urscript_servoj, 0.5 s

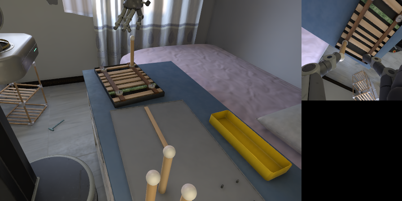R joints -52 52 -28 58 -4 88 140, 613 439 1093, 0 -1 -100, -75 -66 1, 55, tips 0 -40 176, 30 125 157, 0 39 178, -30 123 159. Torso joints 852. Base. Camera 406 -676 1366, 25 78 -57, 96 -25 7
servoj([-0.9066, 0.9159, -0.4803, 1.0209, -0.0647, 1.5354, 2.4516])
rq_move(162)
set_thumb([0.000, -0.040, 0.176])
set_index([0.030, 0.125, 0.157])
set_middle([0.000, 0.039, 0.178])
set_ring([-0.030, 0.123, 0.159])
set_torso([0.852])
set_base([0.000, 0.000, 0.0000])

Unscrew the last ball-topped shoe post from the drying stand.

servoj([-0.9136, 1.0958, -0.5045, 0.7591, -0.0363, 1.6342, 2.6767])
rq_move(161)
set_thumb([0.000, -0.041, 0.176])
set_index([0.030, 0.124, 0.157])
set_ring([-0.030, 0.125, 0.156])
